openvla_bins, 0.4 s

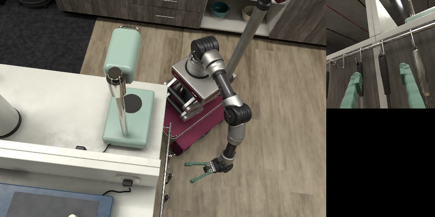R 138 326 1290, -81 4 -58, -30 -88 37, 70. Camera 1412, 7 -45 -89

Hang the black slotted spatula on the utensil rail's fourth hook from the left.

145 124 128 133 143 116 186
